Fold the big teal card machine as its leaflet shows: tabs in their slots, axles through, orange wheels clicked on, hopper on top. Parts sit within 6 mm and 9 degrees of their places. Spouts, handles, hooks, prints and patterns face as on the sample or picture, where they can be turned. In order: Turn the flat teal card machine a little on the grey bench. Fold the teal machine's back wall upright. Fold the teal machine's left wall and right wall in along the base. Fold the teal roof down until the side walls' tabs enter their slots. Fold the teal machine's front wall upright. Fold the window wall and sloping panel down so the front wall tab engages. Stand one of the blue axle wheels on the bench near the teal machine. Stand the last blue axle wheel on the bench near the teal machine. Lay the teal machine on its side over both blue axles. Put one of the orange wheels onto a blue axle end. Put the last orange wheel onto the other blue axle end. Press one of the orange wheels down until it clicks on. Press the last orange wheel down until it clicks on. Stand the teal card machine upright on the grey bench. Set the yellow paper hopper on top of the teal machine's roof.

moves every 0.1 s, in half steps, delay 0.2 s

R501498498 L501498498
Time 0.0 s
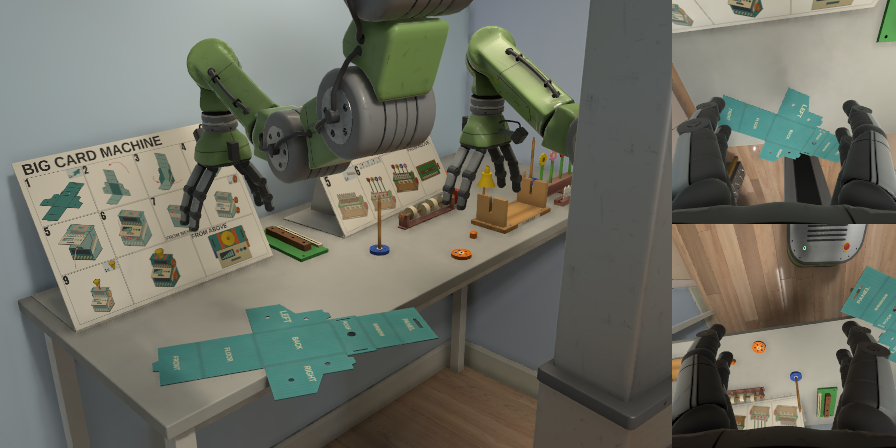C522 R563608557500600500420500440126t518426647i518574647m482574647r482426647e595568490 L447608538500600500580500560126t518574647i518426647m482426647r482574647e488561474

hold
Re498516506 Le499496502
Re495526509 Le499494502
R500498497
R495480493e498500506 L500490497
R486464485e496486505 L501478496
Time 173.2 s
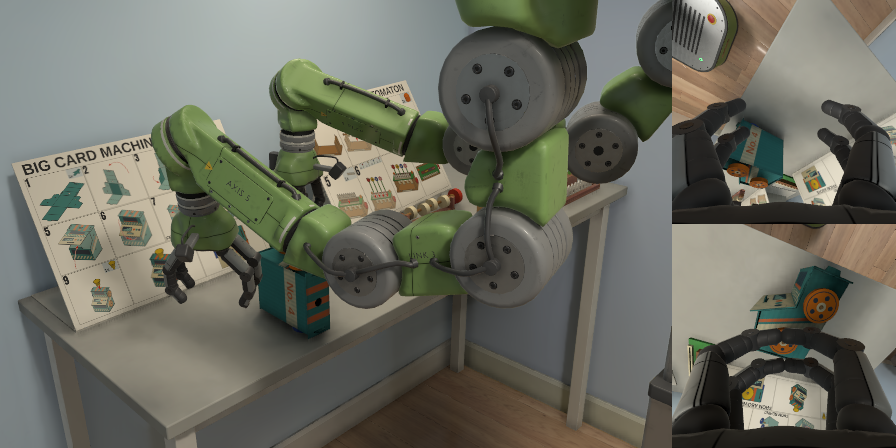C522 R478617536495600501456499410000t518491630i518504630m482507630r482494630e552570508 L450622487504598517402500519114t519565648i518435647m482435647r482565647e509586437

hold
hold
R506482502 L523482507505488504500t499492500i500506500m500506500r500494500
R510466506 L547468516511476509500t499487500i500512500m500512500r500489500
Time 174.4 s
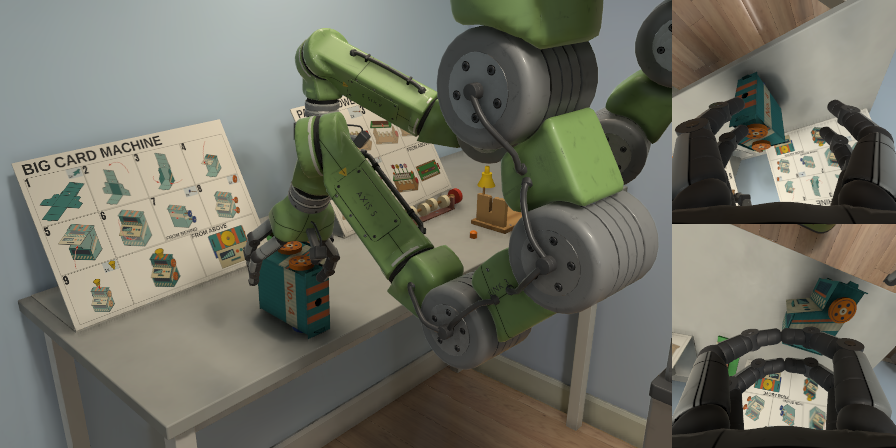C522 R491605548495600501456499410000t518491630i518504630m482507630r482494630e560566513 L481619501467585541411487456088t518555647i518451647m482451647r482550647e541601416

R535486530 L540538537530474505500t500501500i500508500m500508500r500494500
R526490522e512486510 L509532529519486503500t500501500i500502500m500501500r500498500
R514494512i500498498e507486504 L497520516t500497500e499510504
Lt500494500i500504500m500503500r500495500
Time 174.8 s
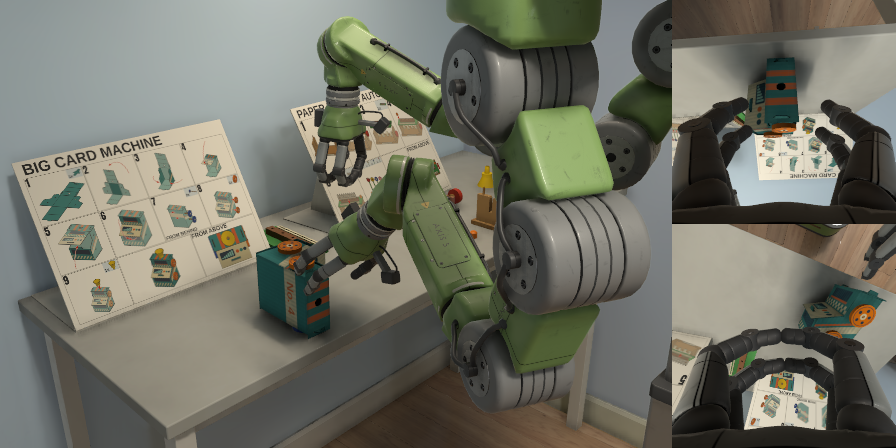C522 R499602556495600501456499410000t518491630i518504630m482507630r482494630e564564516 L493626510452572550426497433079t518550647i518455647m482456647r482546647e544605408

Ri500498499 Lt500497500i500499500m500499500r500501500
Ri500498499 Lt500499500
hold
hold
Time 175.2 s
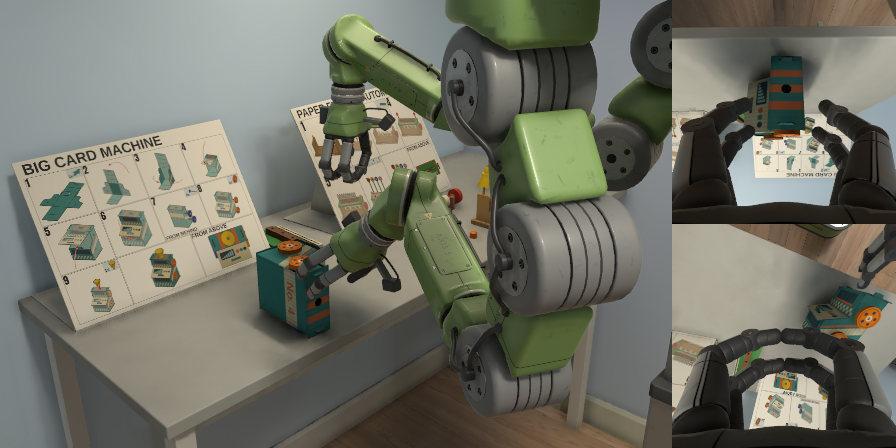C522 R500602557495600501456499410000t518491630i518504630m482507630r482494630e564563516 L492628511451571551426498432074t518546647i518456647m482456647r482544647e544606408

Lm500499500
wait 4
L500500497
hold
hold
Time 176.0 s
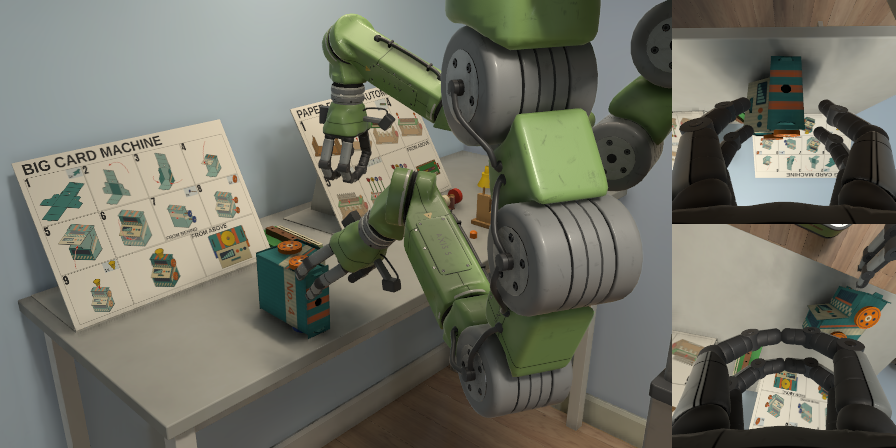C522 R500602557495600501456499410000t518491630i518504630m482507630r482494630e564563516 L492628511451571551426498432076t518546647i518455647m482454647r482546647e544606408

L501498498
hold
L499500502
L487512509501500498500
L476524519
L473534525
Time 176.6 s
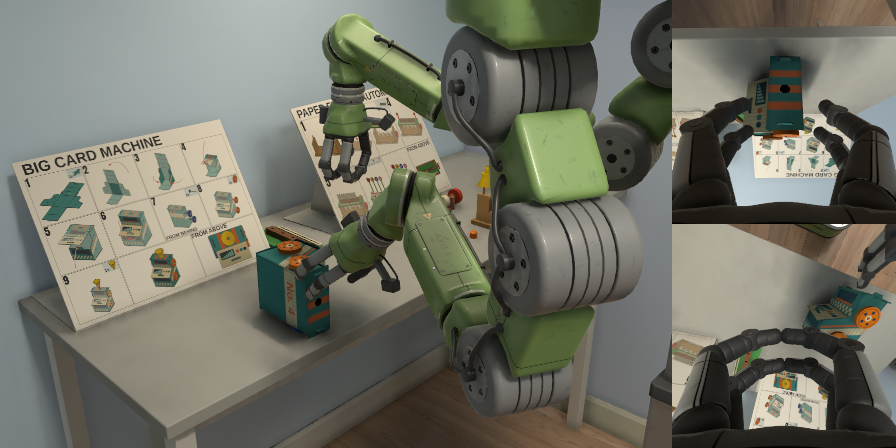C522 R500602557495600501456499410000t518491630i518504630m482507630r482494630e564563516 L491628511451571551426498432076t518546647i518455647m482454647r482546647e543606409

L475534526502500501500
L478532523
L481526518
L491514511
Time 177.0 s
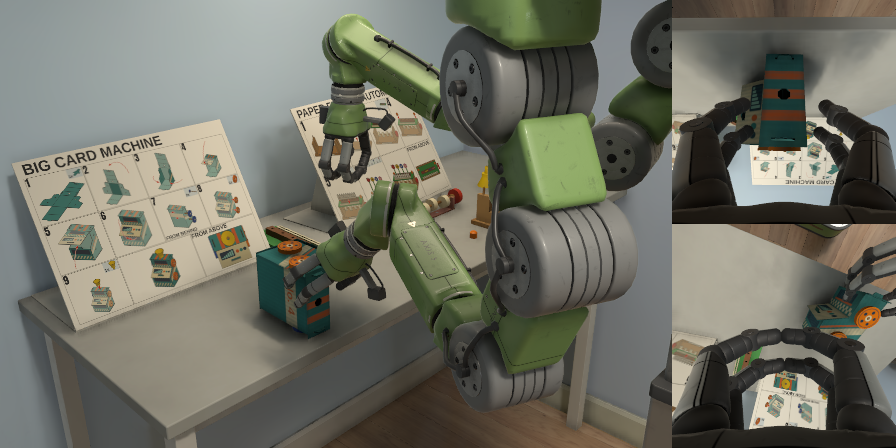C522 R500602557495600501456499410000t518491630i518504630m482507630r482494630e564563516 L485635517452571551426499432076t518546647i518455647m482454647r482546647e542607414

hold
hold
hold
Rm500499499r500501499 L501500498t500495500i500505500m500505500r500495500
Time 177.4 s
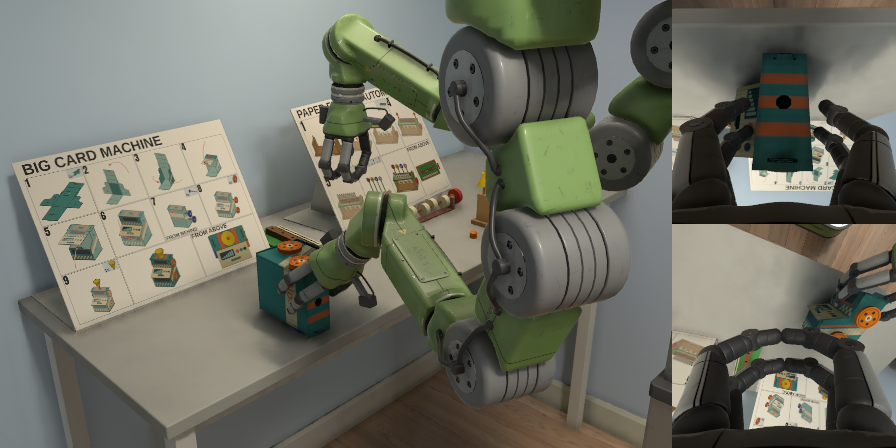C522 R500602557495600501456499410000t518491630i518504630m482507630r482494630e564563516 L483638519452571551426499432076t518546647i518455647m482454647r482546647e541608416

Lt500489500i500511500m500511500r500489500
Lt500489500i500512500m500512500r500488500
Rm500498499r500502499 Lt500488500i500512500m500512500r500488500
Lt500488500i500512500m500512500r500488500
Lt500496499i500506499m500506499r500494499
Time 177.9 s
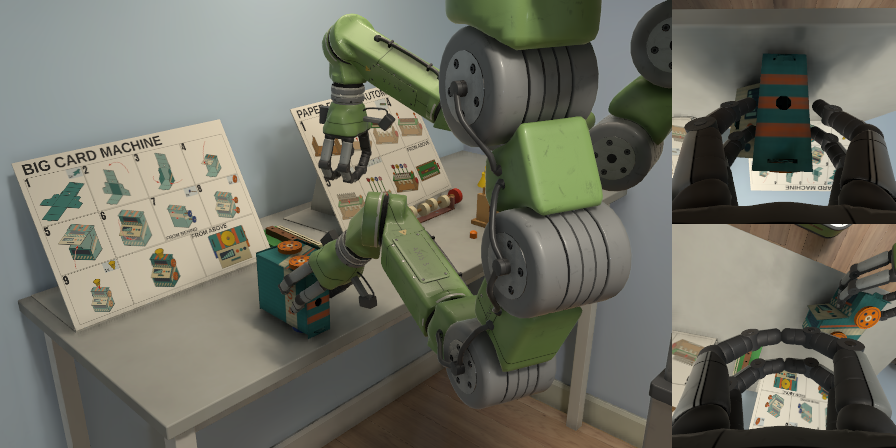C522 R500602557495600501456499410000t518491630i518504630m482507630r482493629e564563516 L483638519452571551426499432056t518536647i518464647m482464647r482536647e541608415

Lt500493498i500511497m500512497r500489497
Lt500489496i500518495m500519495r500483495
L501486498m500518496
L501464498i500516496m500517496
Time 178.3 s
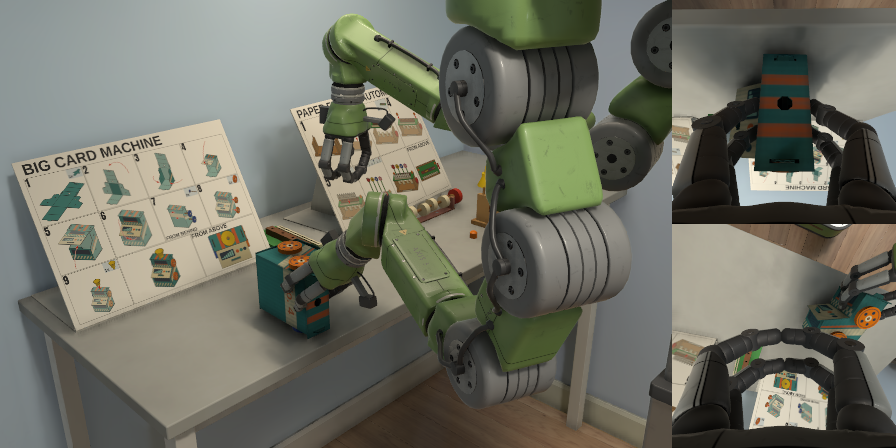C522 R500602557495600501456499410000t518491630i518504630m482507630r482494629e564563516 L483638519452571551426499432048t518532647i518468647m482468647r482532647e541608415

L503446500504494495500m500515496
L503438500512486486500
L501446498520476477500
Rt500502499 L498466499527466468500
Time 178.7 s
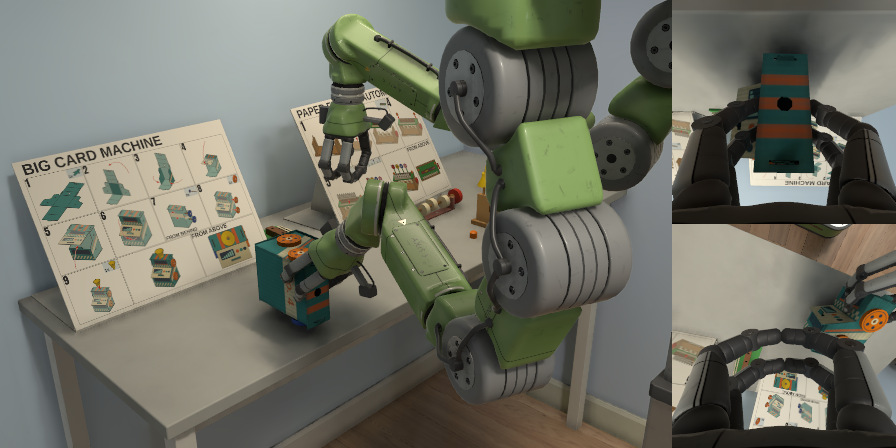C522 R500602557495600501456499410000t518491630i518504630m482507630r482494629e564563516 L483630519452571552428502430047t518531646i518469646m482469646r482531646e541606417

L498478499533458462500
Rm500497499r500503499 L500484497533458462500
L501484498533458462500
L501486498531458461500
